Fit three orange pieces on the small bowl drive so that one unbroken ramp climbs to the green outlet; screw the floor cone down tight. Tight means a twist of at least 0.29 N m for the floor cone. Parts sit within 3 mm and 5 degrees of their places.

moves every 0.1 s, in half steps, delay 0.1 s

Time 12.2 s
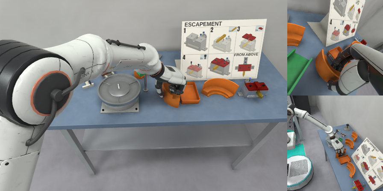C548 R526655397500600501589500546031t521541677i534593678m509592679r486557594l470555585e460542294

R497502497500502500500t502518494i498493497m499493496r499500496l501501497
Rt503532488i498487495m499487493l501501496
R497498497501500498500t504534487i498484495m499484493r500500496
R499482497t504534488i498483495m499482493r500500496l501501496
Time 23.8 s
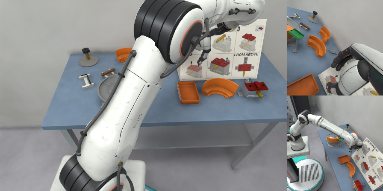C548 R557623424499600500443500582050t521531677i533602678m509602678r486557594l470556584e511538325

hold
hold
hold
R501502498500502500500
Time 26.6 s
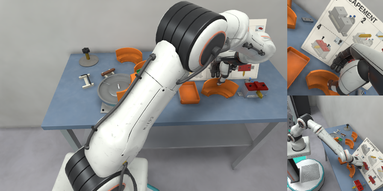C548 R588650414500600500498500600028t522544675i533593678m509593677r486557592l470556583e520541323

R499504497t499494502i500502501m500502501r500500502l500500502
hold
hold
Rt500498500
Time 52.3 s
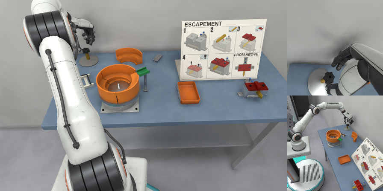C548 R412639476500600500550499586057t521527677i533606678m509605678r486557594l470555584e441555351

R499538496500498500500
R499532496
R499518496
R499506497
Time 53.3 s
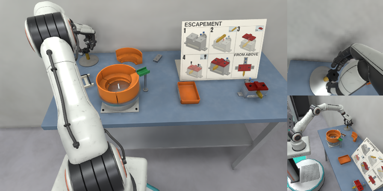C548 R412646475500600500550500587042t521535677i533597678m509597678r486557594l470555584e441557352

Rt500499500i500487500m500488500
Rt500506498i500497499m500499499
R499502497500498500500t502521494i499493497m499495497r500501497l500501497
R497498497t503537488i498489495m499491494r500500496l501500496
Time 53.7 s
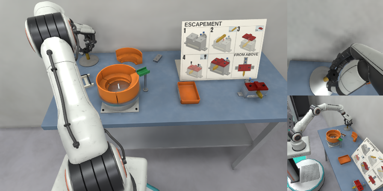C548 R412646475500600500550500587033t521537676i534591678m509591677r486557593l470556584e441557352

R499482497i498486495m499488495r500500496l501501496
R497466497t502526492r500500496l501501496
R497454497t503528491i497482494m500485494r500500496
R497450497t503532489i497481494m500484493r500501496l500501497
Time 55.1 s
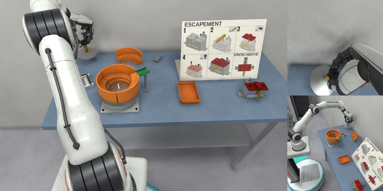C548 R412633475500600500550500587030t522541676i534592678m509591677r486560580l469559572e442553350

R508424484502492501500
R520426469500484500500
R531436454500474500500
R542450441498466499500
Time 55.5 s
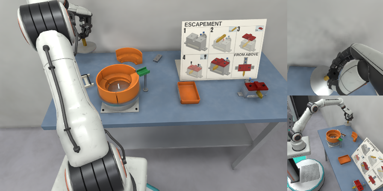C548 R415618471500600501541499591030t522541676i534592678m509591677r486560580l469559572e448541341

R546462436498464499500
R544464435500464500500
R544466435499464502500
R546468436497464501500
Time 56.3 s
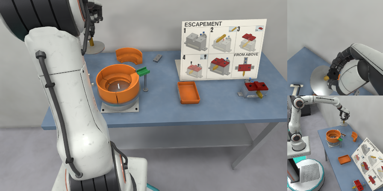C548 R435605445500600501490499599030t522541676i534592678m509591677r486560580l469559572e466522312

R547484434497464501500t504535488i496480494m499484494r499501499
R546486436497464501500
R544490435497462501500
R544492435497462501500
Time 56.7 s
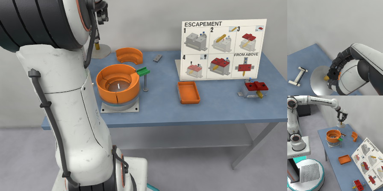C548 R446602431500600501463499593030t522541676i534592678m509591677r485561580l469559572e471518300

R544498435497462501500
R544500435497462501500
R544504437496464501500
R544506435496464501500
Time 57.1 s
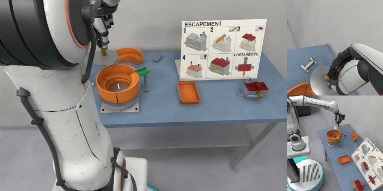C548 R457602415500600502435499576030t522541676i533592678m509591677r485561580l469559572e473517290

R544508435496462499500
R544510437496464499500
R539520444496468501500
R529530455494474500500
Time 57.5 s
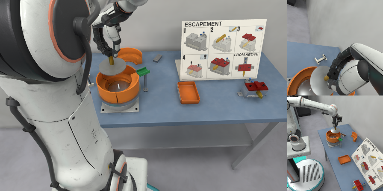C548 R467604402500600502417499556030t522541676i533592678m509591677r485561580l469559572e473517288

R516540474494484500500
R506540489
R499526496496498499500
hold
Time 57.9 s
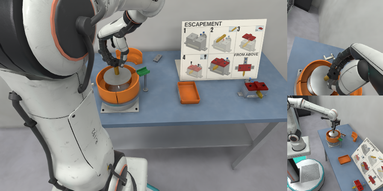C548 R471612397500600500412500548030t522541676i533592678m509591677r485561580l469559572e474517290

R497498497
hold
hold
R497502497499500502500
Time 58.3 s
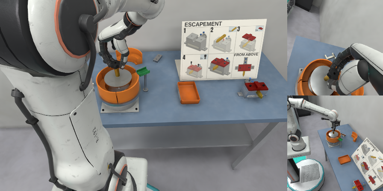C548 R471613397501600500412501548030t522541676i533592678m509591677r485561580l469559572e474517291

R495506496
R494512498499500502500
R494514498
R496516499
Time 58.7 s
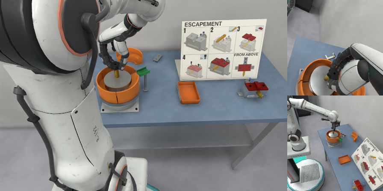C548 R470615397499600499412500547030t522541676i533592678m509591677r485561580l469559572e474517292

R498514499
R498514499
R501514498
R499516497
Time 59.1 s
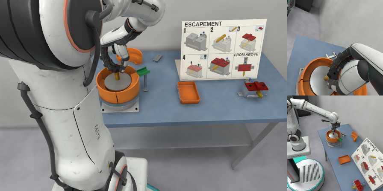C548 R470619397499600499412500547030t522541676i533592678m509591677r485561580l469559572e475517294

R499514497502500501500
R497514497
R498514495
R497508497
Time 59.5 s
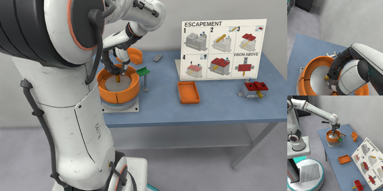C548 R470622397499600499412499547030t522541676i533592678m509591677r485561580l469559572e475518294

hold
hold
hold
R499506497
R499514497t503534489i497479493
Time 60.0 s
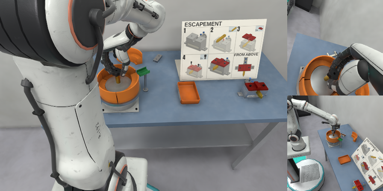C548 R470623397499600499412499547030t522541676i533592678m509591677r485561580l469559572e475518295

R496518499
R496516499
R497512497
R497508497500502500500
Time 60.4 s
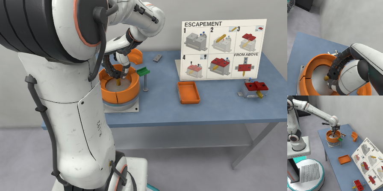C548 R470627397499600499412499547030t522540676i534592678m509591677r485561580l469559572e476518297

R499504497501512498500
R499504497500524500500
R499504497500540500500
R498502499500550500500
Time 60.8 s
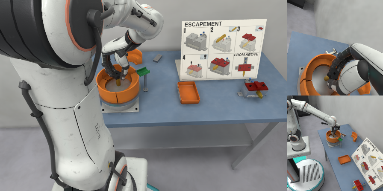C548 R470627397498600499422499562030t522540676i534592678m509591677r485561580l469559572e474517292

R498502499501554498500
R498502499501552498500
R500502500503534499500
R500502500
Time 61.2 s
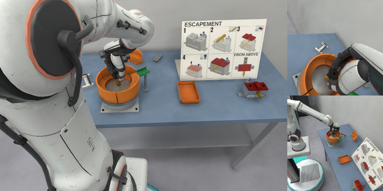C548 R470627397498600499447500585030t522540676i534591678m509590677r485561580l469559572e471517282

hold
hold
R500504500501500498500t501518495i498490497m500493497
Rt499500500i500499500m500499500
Rt500499500i500501500m500501500
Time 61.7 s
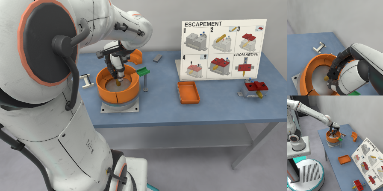C548 R470627397498600499448500585030t522540676i534592678m509590677r485561580l469559572e471517281

R499504497t500499500i500502500m500502500
R491504495t500499500i500502500m500503500
R483502494502500501500t500498500i499502500m500503500
R477498500506500502500t500493500i499508500m500509501r500500504l501498504
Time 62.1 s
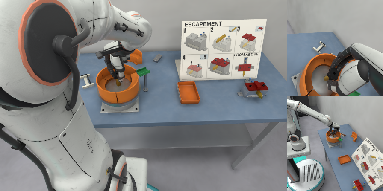C548 R469628397499600500448500585036t522536677i534594678m509593677r485561580l469559572e471517280

R472494507511500506500t500487499i500513500m500516500r500498505l500498504
R472490520516500508500t500482499i500516500m500519500r500497510l501498508
R473490529518500509500t499481499i500515500m500515500l501498506
R467494527t499486499r500500505l500500504
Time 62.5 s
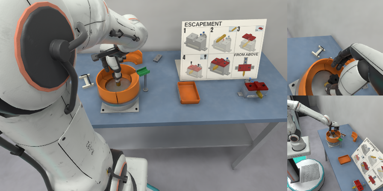C548 R464626400495599509448490585072t523517676i534609678m509612678r486558588l469557579e471517280

R462500523504500501500r500500503l500500502
R467500528t499502500r500500503l501500503
R480500538t498507500l501500502
R502500543t495510500r500499502l501500502
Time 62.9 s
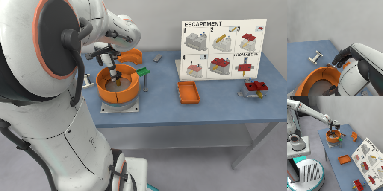C548 R457626406493599511449487585092t527504676i533616678m509617678r486558592l469556583e472517285

R519500541t490513500
R537500528t487512500
R548500513t485507500
R548502490t484499500l500499500
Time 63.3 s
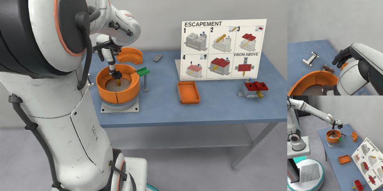C548 R460626413493599511450487586074t529522676i533616678m509617678r486557594l470556584e473517290

R538504471t490495500
R520502461t494494500
R503500456t499495500
R483500458t504496500
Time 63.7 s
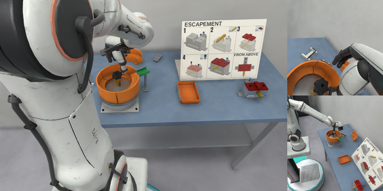C548 R469626409493599512449486585075t513520676i533616678m509617678r486557594l469555584e473517288

R470500466t507497501
R458500481t508499501
R451502495t512501501
R454502516t513507501
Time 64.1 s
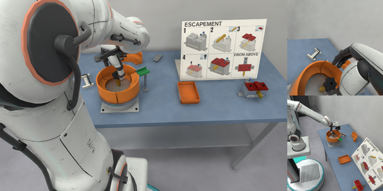C548 R463626402494599512448486584089t512507676i533616678m509617678r486557594l469555584e472517280

R463500533t512514501
R483500543t505517501
R504500544t499517500
R521500535t494511500
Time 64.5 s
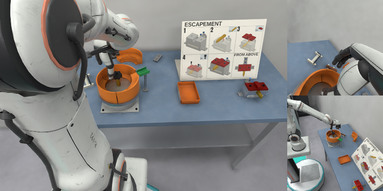C548 R457626408493599511449487585082t530514677i533616678m509617678r486557594l469555584e472517285

R536498525t492506499
R542500507t490500500
R542500489t491495500
R532502471t493491500
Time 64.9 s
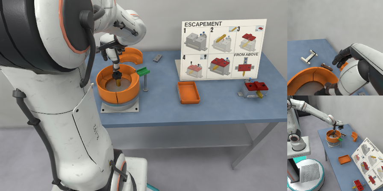C548 R465626413493599511449487585067t524529676i533616678m509617678r486557594l469555584e473517291

R519502460t495489500
R499502455t499488500
R481502457t502490500
R465502468t506492501
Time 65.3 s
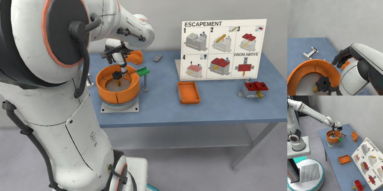C548 R468626406493599512448486584077t514519676i533616678m509617678r486557594l469555584e472517283

R454500481t508495501
R451500502t509501501
R455500520t509507501
R468500535t506512501
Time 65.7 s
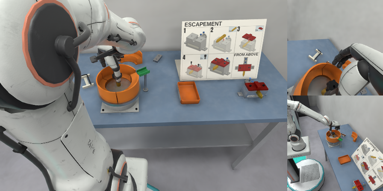C548 R460627403494599511448487584091t521504676i533616678m509617678r486557594l469555584e472517282

R486500544t502515500
R508500543t496515500
R525500537t492511500
R538498520t490505500
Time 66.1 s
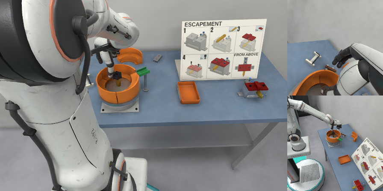C548 R458627411493599511449487585077t532518677i533616678m509617678r486557594l469555584e473517288

R544500503t488499500
R540502484t490493500
R532502469t493490500
R514502460t496488500
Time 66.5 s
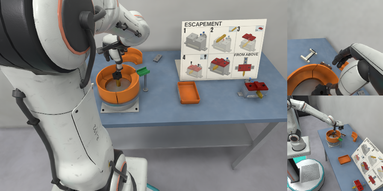C548 R466626412493599511449487585068t520528676i533616678m509617678r486557594l469555584e473517291

R496500456t500489500
R478500460t503491500
R464500470t506494500
R452502487t508497501
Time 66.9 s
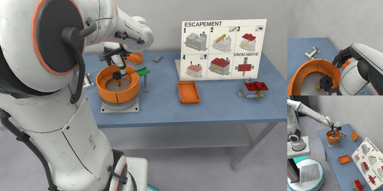C548 R467627404493599512448486584080t513515676i533616678m509617678r486557594l469555584e472517283

R451500506t509502501
R460500524t509508501
R470500536t506513501
R489500543t501516500
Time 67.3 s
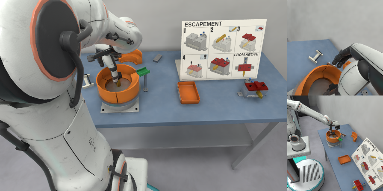C548 R458627405493599511448487585091t526504676i533616678m509617678r486557594l469555584e472517284

R510498544t496516500
R528498535t492512500
R541498521t489506500
R544500501t488499500
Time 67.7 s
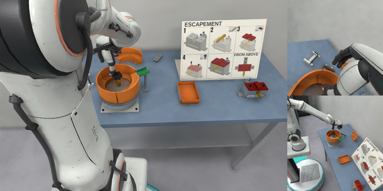C548 R461627413493599511449487585069t529526676i533616678m509617678r486557594l469555584e473517291

R540502482t490493500
R527502467t493490500
R510500459t497489500
R491500459t500490500
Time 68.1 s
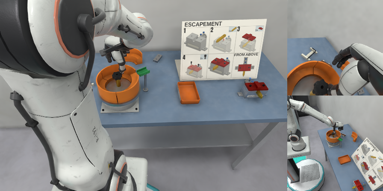C548 R469627409493599512449486585072t516523676i533616678m509617678r486557594l469555584e473517287

R478502460t504491500
R482500460t506494501
R494500462t508496501
R509500476t506500501
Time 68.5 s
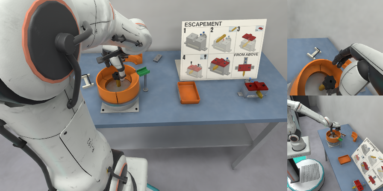C548 R467627401493599512448486584082t516513676i533616678m509617678r486557594l469555584e471517280

R516500485498502499500t502503500
R512502491494512498500t501504500
R503504497491522497500
R496504499489526496500
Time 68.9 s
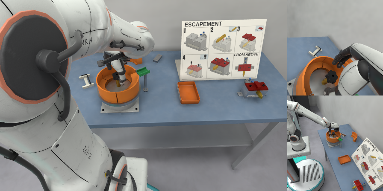C548 R469627398494599511452487587080t522515677i533616678m509617678r486557594l469555584e470517277

R496502499489526494500
R497502497491524495500
R497500497493520495500
R497502497493518495500
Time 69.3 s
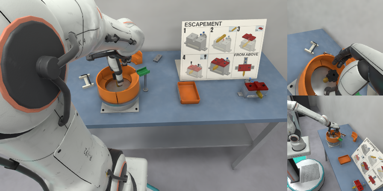C548 R470628397498600503471497596079t522516677i533616678m509617678r486557594l469555584e471518274

R496502499495516496500
R496502499497510497500
hold
hold
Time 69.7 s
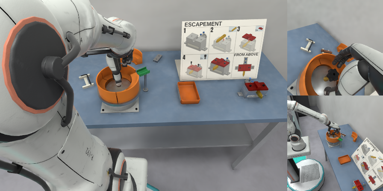C548 R470629397500600500480500598079t522516677i533616678m509617678r486557594l469555584e471518274

hold
hold
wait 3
R494498498500496500500t500505500i500495500m500494500
R494498498502492501500t500511500i500489500m500489500
